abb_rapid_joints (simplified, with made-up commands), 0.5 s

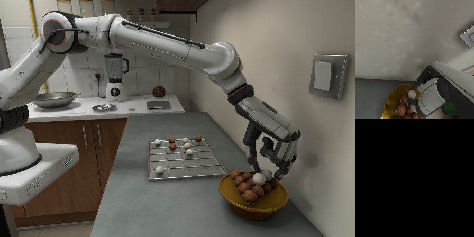R joints 1 44 62 -30 47 12, 865 -46 104, -4 -4 -100, 96 -29 -2, 16, tips 21 39 176, 22 92 178, 10 62 92, -14 60 82, -31 58 75. Torso joints 533. Base. Camera 727 -586 397, -16 94 -29, 99 16 -2
MoveAbsJ [1.4,44.1,62.5,-29.8,47.1,11.9], v10, fine, tool0;
g_MoveTo 16.5;
Set_thumb [21.0,39.4,176.5];
Set_index [21.8,92.5,177.8];
Set_middle [9.7,61.9,92.3];
Set_ring [-14.4,59.5,82.5];
Set_little [-31.0,58.4,74.6];
Set_torso [532.9];
Set_base [0.0,0.0,0.0];

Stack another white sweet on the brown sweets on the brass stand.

MoveAbsJ [1.6,37.0,69.3,-25.9,46.2,6.7], v100, fine, tool0;
g_MoveTo 21.0;
Set_thumb [21.1,37.1,176.5];
Set_index [20.8,96.5,177.8];
Set_middle [9.0,61.4,102.8];
Set_ring [-13.5,55.6,90.7];
Set_little [-30.2,55.8,80.8];
Set_base [-0.1,0.0,0.0];
